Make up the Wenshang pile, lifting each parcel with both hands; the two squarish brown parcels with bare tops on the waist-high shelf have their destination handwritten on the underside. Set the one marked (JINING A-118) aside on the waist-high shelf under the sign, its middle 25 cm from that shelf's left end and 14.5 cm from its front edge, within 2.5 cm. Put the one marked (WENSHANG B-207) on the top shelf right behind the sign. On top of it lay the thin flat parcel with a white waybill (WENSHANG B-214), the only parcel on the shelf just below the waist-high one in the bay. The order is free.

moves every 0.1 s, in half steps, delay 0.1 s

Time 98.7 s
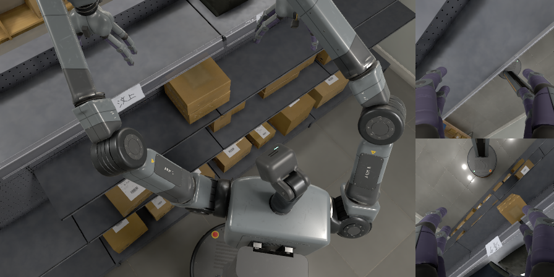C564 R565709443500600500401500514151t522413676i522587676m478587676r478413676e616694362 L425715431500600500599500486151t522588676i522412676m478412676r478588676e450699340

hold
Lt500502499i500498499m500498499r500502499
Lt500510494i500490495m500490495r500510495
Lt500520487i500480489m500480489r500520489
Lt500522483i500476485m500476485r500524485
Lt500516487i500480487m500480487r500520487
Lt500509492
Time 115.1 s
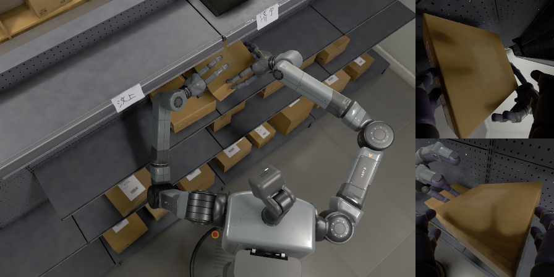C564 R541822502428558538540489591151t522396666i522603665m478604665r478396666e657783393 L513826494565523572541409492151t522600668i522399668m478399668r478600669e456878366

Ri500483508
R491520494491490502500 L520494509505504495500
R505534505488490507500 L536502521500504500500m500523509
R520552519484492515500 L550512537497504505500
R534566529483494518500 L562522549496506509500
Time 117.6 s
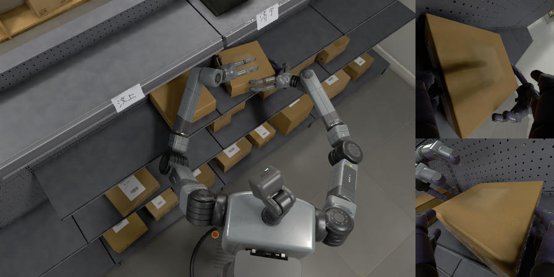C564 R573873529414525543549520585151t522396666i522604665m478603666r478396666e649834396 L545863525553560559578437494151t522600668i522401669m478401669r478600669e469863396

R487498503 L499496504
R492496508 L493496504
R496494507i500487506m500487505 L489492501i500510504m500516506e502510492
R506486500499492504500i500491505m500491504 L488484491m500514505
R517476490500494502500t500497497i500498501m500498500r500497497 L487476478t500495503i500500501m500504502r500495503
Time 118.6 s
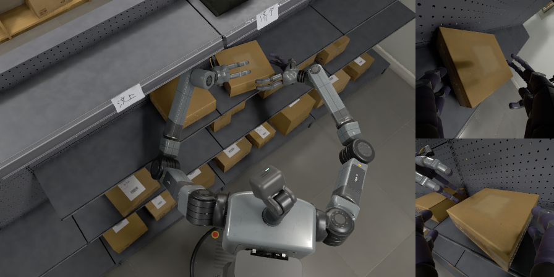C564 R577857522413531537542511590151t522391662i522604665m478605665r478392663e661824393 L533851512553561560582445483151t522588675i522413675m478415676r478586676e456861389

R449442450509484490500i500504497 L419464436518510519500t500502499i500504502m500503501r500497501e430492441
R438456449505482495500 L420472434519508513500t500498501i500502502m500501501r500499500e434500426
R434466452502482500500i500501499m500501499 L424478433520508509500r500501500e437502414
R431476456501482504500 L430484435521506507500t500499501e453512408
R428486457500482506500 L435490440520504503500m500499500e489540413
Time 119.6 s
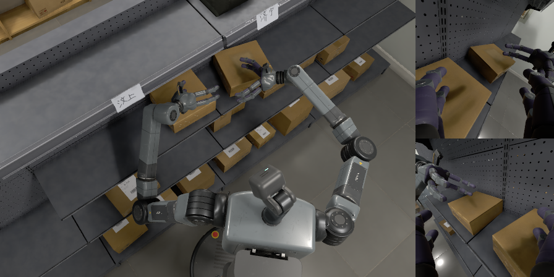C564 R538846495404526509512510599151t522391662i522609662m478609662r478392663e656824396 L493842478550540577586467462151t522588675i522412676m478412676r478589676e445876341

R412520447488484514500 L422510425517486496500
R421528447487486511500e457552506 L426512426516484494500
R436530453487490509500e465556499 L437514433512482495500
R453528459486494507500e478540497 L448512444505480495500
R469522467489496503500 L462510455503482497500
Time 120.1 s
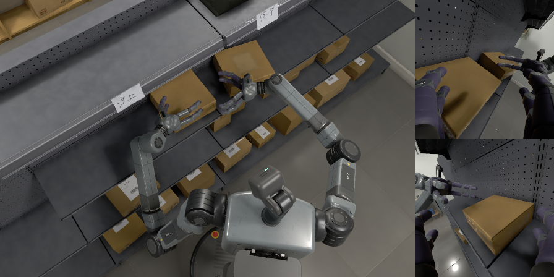C564 R518852481402517495499522598151t522391662i522609662m478609662r478392663e646835397 L475844459538528588590467471151t522588675i522412676m478412676r478589676e461884313

R481518477492498500500 L471508468501486496500
R490510489 L486506482499492498500
hold
hold
L500500502
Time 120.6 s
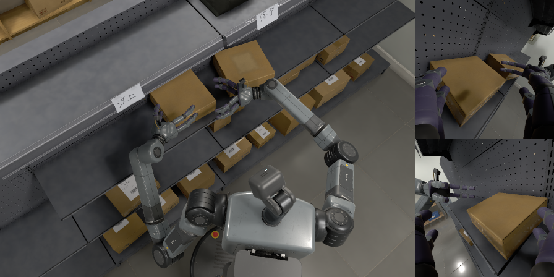C564 R515855478402517494498526597151t522391662i522609662m478609662r478392663e646837397 L471846455533527590591466477151t522588675i522412676m478412676r478589676e466884307

R500502498 L500502500
R499514498500498502500 L501522496502500500500
R497530497 L501548496
R493542496 L502566499502500500500
R489546493 L502576499
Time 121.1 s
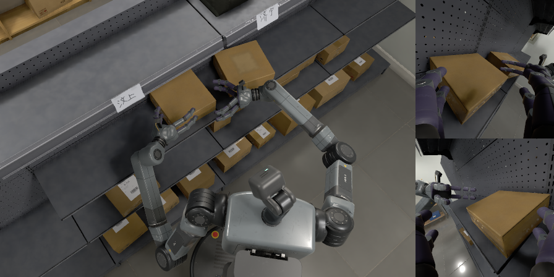C564 R515859478402516493497526597151t522391662i522609662m478609662r478392663e644839396 L471853455533526591591466477151t522588675i522412676m478412676r478589676e469885304

R482548491 L500576498e545506478
R473542493 L497566503
R464530505 L493546521
R462518519e453494515 L489524534
R466508520e460490513 L493510537
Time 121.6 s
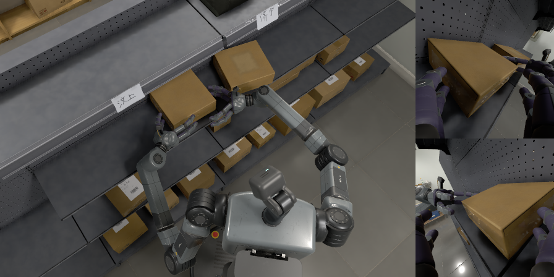C564 R508870478401516493497526597151t522391662i522609662m478609662r478392663e638844396 L470869458533526591591467476151t522588675i522412676m478412676r478589676e478887301

R472504512 L499506529
R480502497 L508500517
R486498490 L514498510
R483498485 L518498511i500502501
R481500485i500498501m500498501 L516498510m500505502
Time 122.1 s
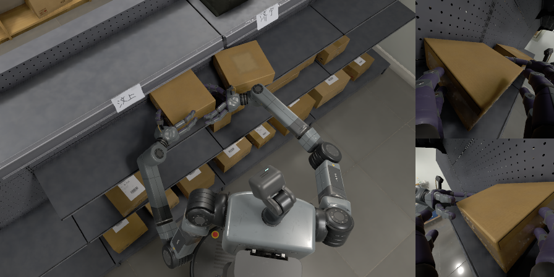C564 R502871480401516495499526597151t522391662i522611661m478611661r478392663e631843398 L471870464531526591592467478151t522588675i522406673m478406673r478589676e475888307

R483500485 L513500507i500507503m500508503
Ri500496502m500496502 L511500505i500510504m500510504
R487498486 Li500512505m500512505
R487498486498492501500i500495502m500495502 Li500513505m500513505
Ri500494503 Li500514505m500515506
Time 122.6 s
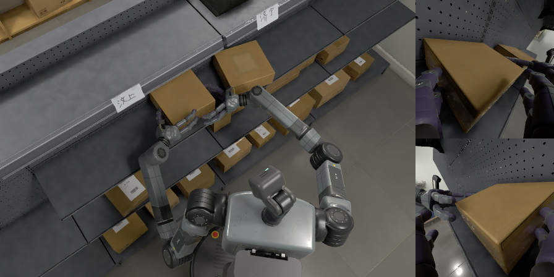C564 R501871480402517497501525597151t522391662i522611661m478611661r478392663e633843398 L471870464530527592592468479151t522588675i522405673m478405673r478589676e475888307

R489494485m500494503 L512496503i500515505m500516506
R493478478i500493503m500494503 L516478496i500516506m500517506
R493456469 L517456488i500516506m500517506
R482436458498490501500i500493503m500493503e515474506 L506436475500508498500i500517506m500518506
R466426446494490500500i500493503e512466511 L493426463497508497500i500517506m500518506e470490505
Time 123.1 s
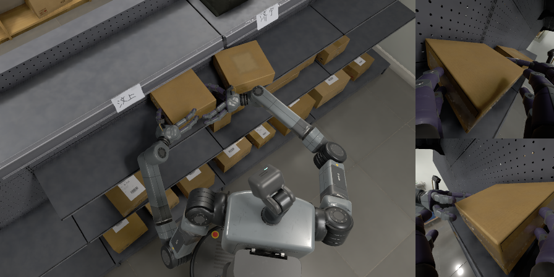C564 R502864477402518497502527596151t522391662i522610661m478610661r478392663e638840398 L471863461530528591592467480151t522588675i522409674m478408674r478589676e473887306

R450422436492490500500i500493503m500493503e508462510 L478420455495508495500i500517506m500518506
R441420430492490500500i500493503e501460513 L469418453495508495500i500517506m500518506
R442418428494490500500e496454516 L469418451495510497500i500517505m500518506
R447416425494490500500i500493503 L474416448495510497500i500517505m500519506
R452416422494488500500m500493503 L479416445497508495500i500517505
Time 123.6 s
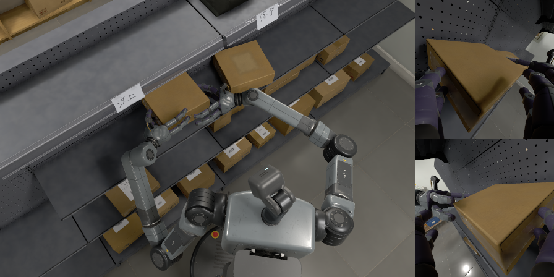C564 R491844463402520497504534594151t522391662i522609662m478609662r478392663e643826400 L460843447531535589591463483151t522588675i522411675m478411675r478589676e462882305

R454416420494488500500 L481416444497508495500i500517505m500518506
R456416419493488502500i500493503 L486418443497510495500
R459418416493488502500e494444507 L488418439497510495500i500516505m500518506
R464418415496488501500i500493503e495440505 L495418439499508496500e477490511
R470416412496488501500e496446501 L500418436499508498500e467482516
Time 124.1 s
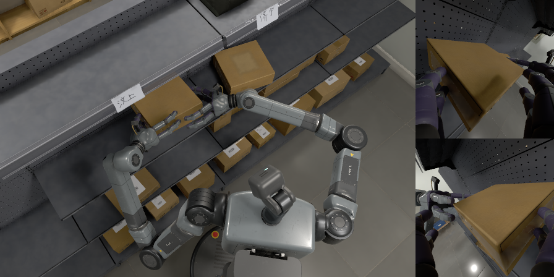C564 R484823446402522496505540592151t522391662i522609662m478609662r478392663e646805401 L453822430531538587590459485151t522588675i522412675m478411675r478588676e453876306

R477420410496488501500e499452498 L506418435e461480517
R482420409e500452494 L510422435501508496500
R486422410497488503500 L513422433501508494500
R490422409497486503500e506478493 L518424430
R497424406500486502500e513484491 L526426430503508497500
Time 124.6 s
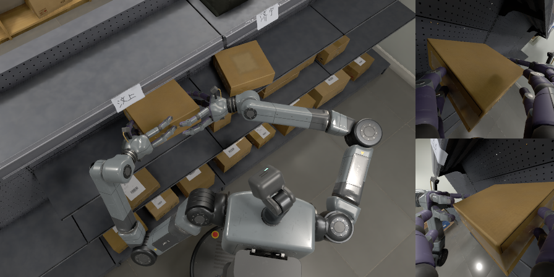C564 R483804429403523495505543590151t522392662i522609662m478609662r478392663e649787398 L452803412531540586590457487151t522588675i522412675m478411675r478589676e445871308

R503426406e514478487 L532428430i500516506m500519506
R509428407501486502500e517478484 L536430429505508497500
R511430406m500492503 L538434429507508498500
R517434407503486505500 L545436429507506498500
R521436408503486505500 L549438430507506498500m500520506
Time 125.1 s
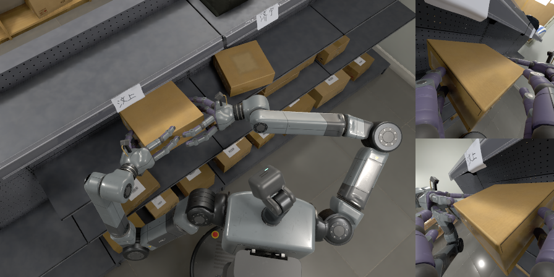C564 R487785408403525493504542591151t522391662i522609662m478609662r478392663e656771388 L457784392530539587590457488151t522588675i522411676m478411675r478588676e436863312

R526440412503484505500e528522495 L552442433507508498500e469464515
R528444414505484503500e530528497 L553446435509508498500i500518505e472464514
R525452424 L553454445e474466514
R521460433503486505500m500493503 L547462454507508498500m500521506
R512472443503486505500 L539472467507508498500i500518505
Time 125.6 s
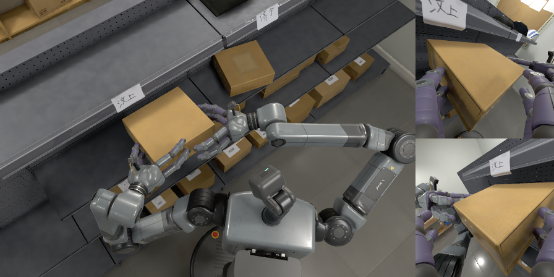C564 R498769389404525492502538593151t522391662i522609662m478608662r478392663e668764375 L468769371528536589590458489151t522588675i522411676m478411675r478588676e425848316

R507482456 L532480479
R497490470 L522490493
R490498481 Lm500521506
Li500518505
hold
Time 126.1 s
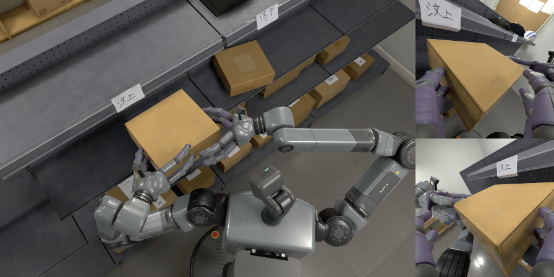C564 R501766385404525492502537593151t522391662i522609662m478609662r478392663e670764372 L471767368527536589590458489151t522588675i522411675m478411675r478588676e422844317

hold
R488500483 L513494505
R488488483m500492504e486520538 L513484505i500519505e508502500
R487474484e486502538 L513470507e510488500
R487460484e487486534 L512458509m500522506e508476500
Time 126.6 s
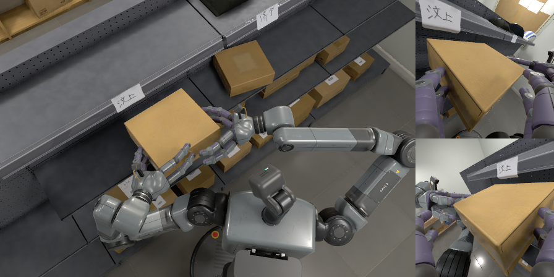C564 R501764385404525492502537593151t522391662i522609662m478609662r478392663e670763373 L471764368528536589590458489151t522588675i522412675m478411676r478588676e422843317

R487452484e485484533 L513448507e501464504
R488450483e485486533 L513446505e500460506
R488456483i500492504e485486533 L513452507e503468503
R489460485e485488533 L512458509i500518506e506476500
R487462484e485488533 L512458509e506476501
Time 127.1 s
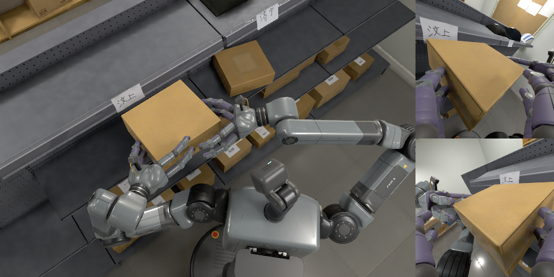C564 R501751385404525492502537593151t522391662i522609662m478610662r478392663e670751373 L471751368528536589590458489151t522588675i522412675m478412676r478588676e421830318

R487462484m500490505e485488533 L513458507e506476501
R487466484e487488534 L513462507m500521506e510482500
R488478483e489492534 L513474507e517496496
Re488510532 Le515510498
Rm500489505
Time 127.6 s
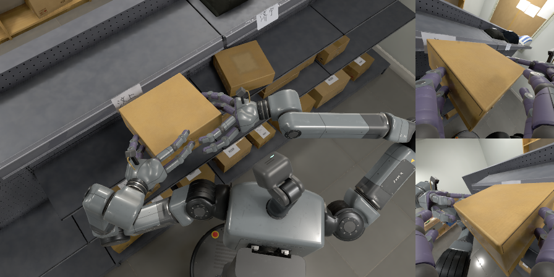C564 R501742385404525492502537593151t522391662i522610662m478610661r478392663e670740373 L471742368528536589590458489151t522588675i522412676m478412676r478588676e423820317

Ri500490505
Li500518505m500520506
R487500484
Rm500488505
hold
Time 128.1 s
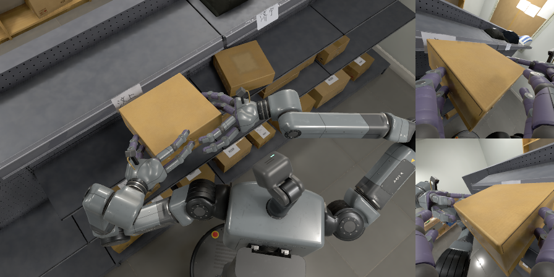C564 R501742385404525492502537593151t522391662i522610662m478610662r478392663e670740373 L471742368528536589590458489151t522588675i522412676m478412676r478588676e422820317

R488496483502488507500 L513492507508508500500
R484476483508488510500i500490505 L509472506514508503500i500518506
R477454484515488514500 L502450507519510507500
R470436488520488517500i500489505e471510534 L493432513524510512500
R457432499522488518500e459506541 L482426522526510513500
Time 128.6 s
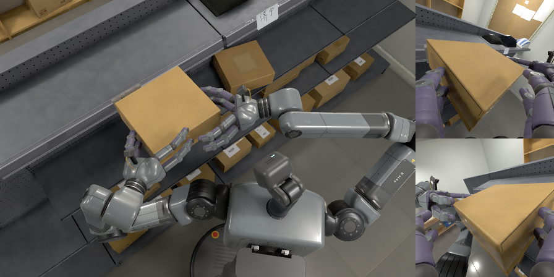C564 R499732386402520494499527596151t522391662i522609662m478608662r478392663e669738373 L469732368525528592593466485151t522588675i522411676m478412676r478588676e419814321

R438438517516488517500m500489505e438510559 L465434541522510510500m500521506
R421454534512488511500 L448448559516510508500
R412472546504488507500 L436466573
R406486553 L433482578502508499500i500519505e504510493
R408498553495488503500m500490505 L435492579499508496500e505510489
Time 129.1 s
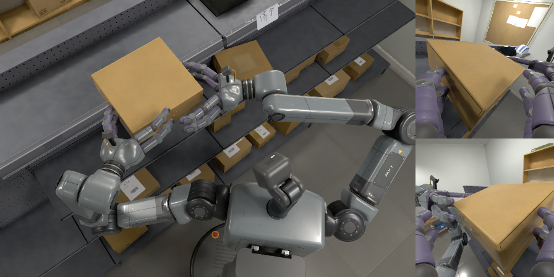C564 R481720400401514495498518598151t522391662i522608662m478608662r478392663e651735383 L451720382524522594594473482151t522588675i522411676m478412676r478588676e417810323

R412502548492488500500 L437496577497510497500e501504494
R414504546492488500500 L440500576497510497500
R412506546494488500500i500491505m500490505 L438504575497508495500
R406510545e389548546 L434506574
R407510541500490502500e388544536 L433508572502510499500
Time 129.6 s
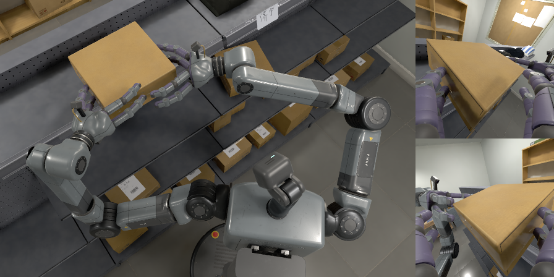C564 R463721416401516494498524597151t522391662i522609662m478609662r478392663e631740393 L433720398525526593593469483151t522588675i522412676m478412676r478588676e417809323

R416510539e394550529 L441508570
R429510538500490502500i500490505 L454508567i500517505
R443508531 L470506561
R455508522 L483504551m500519505
R463508515 L491504545
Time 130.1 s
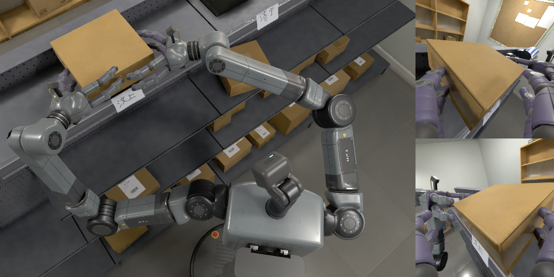C564 R445724433402517495499524597151t522391662i522609662m478609662r478392663e606747398 L414724415526526593593468483151t522588675i522413676m478413676r478588676e416806325

R467512508 L495508536i500516505
R475520494 L502516523m500518505
R482526483 L509524513i500515505
R487528478 L516526508m500517505
R491526477i500490505 L521526505e509518482
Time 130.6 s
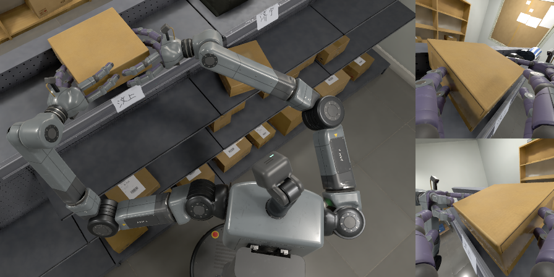C564 R442730438401517495499524597151t522391662i522609662m478609662r478392663e602752399 L411729420526526593593468483151t522588675i522413676m478413676r478588676e417810324

R491526477 L519524507i500514505m500516505
R489524477 L517520506
R487522476 L515518506502510499500
R489518477 L515516506
R489510477 L517508504i500515504
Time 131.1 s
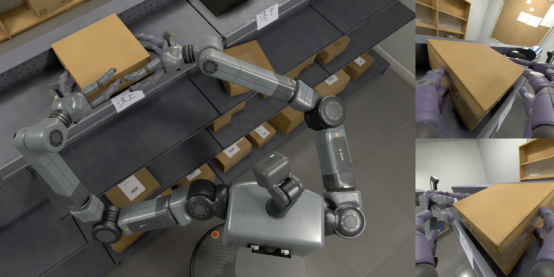C564 R442736437401516495499524597151t522391662i522608662m478608662r478392663e604754400 L411735420526525593593469483151t522588675i522412676m478412676r478588676e419814320

hold
hold
Li500514504m500516505
hold
R487504484 L508502508
R492504492 L498502508
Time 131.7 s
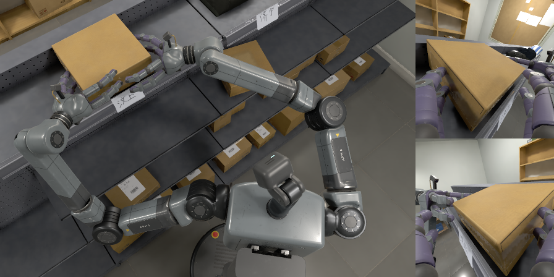C564 R442736437401516495499523597151t522391662i522608662m478608662r478392662e604755401 L412735419526526593594470482151t522588675i522413676m478413676r478588676e419814320

R496502499m500491505e483524504 L492500506
R499500506e483520504 L489498503i500511503m500512504
R506496508m500493504e491518504 L487492495i500508502m500509503
R519488505i500495503m500495503 L489486485i500504501m500505502
R533480492498492501500m500498502 L501480469503504503500i500500501m500501501
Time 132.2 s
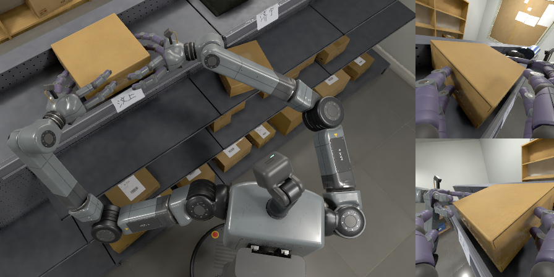C564 R444735440402516492496524597151t522392662i522601666m478601666r478392662e603757401 L408734418529525592593468480146t522588675i522424679m478424680r478588676e419812321

R546474472498492500500i500503499m500503499 L520476453505504505500i500492498m500493498
R559474453499488496500i500507497m500507497 L538482439507506512500i500490497m500489496
R572476442498482491500t500502502i500503499m500502499r500501501e553494501 L549492428513508522500t500499500i500493497m500491496r500498500
R579484439497478489500t500510508i500493506m500491507r500510507e553498501 L552498422516510527500t500492500i500501498m500499497r500494500
R580490438495476488500t500514510i500487509m500486509r500512509e551504501 L551506422516512527500m500502499
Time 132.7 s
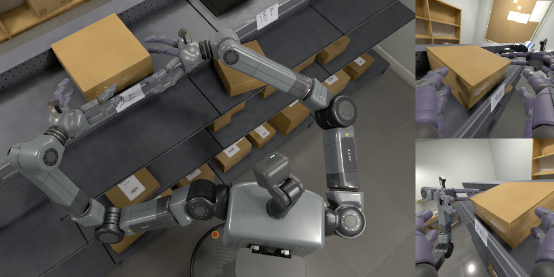C564 R459729429404520481487526596151t522393663i522605665m478605665r478393663e613756402 L416731403530521593595482473151t522587676i522415676m478415677r478587676e420816320

R578502437491476487500t500513509i500487509m500487509r500512509 L549514420516512525500t500494500i500504500m500504500r500495500
R578512435487476486500t500511507i500492505m500493504r500512508 L547524419517512523500t500500501r500498501
R574526434481476487500t500508504i500494503m500494503r500506503e541550510 L543534420518514517500t500492502i500514503m500514503r500486503e537560491
R569544437474478489500t500501500i500495502r500507503e536572513 L536546422517514513500t500499500i500502500m500502500r500498500e546568491
R555564446469482490500t500501500r500504502e532590512 L525560432514512503500t500492501i500513502m500513502r500487502
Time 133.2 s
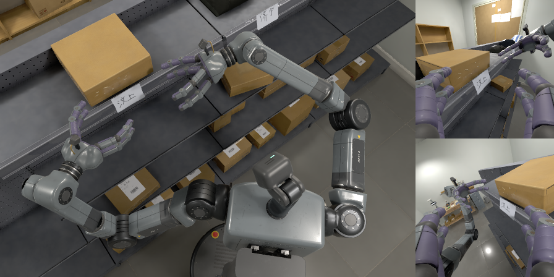C564 R480733411412525459471540587151t522411675i522590675m478590675r478409674e628762403 L428737381536512592592507463133t522577677i522425678m478424678r478575678e428830318

R540580456467486492500e527592509 L514572446512510495500t500504499i500496498m500496498r500504498
R523596467467490492500t500499499m500498500r500501500 L501582461507510487500t500503499i500495498m500495498r500505498
R510604478467494494500t500506502i500489504m500489504r500510503e513604499 L492588475502510482500i500492498e579568481
R500606484468496496500t500501501i500499501m500499501r500501501e505606495 L485588486500508477500m500496499r500504499e583556463
R493606488470498495500t500501501i500502500m500502500r500498500 L479588493496506474500e579546464
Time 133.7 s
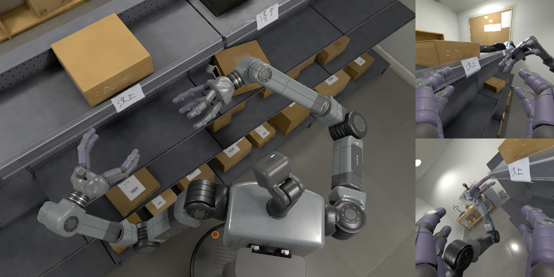C564 R488760400418514445467568566149t522414676i522583678m478582678r478417677e636793404 L430760370544499590590500456138t522579676i522422676m478421676r478579676e451854314

R489604493474500496500i500505498 L478588499494504474500e578534454
R486606499478500497500r500498499 L476588504492502473500e570526460
R483606502483500496500 L475588508488502472500e559522478
R480604505488502497500 L472588512486502472500e549516487
R482604506495500497500 L474590514483500471500e547504460
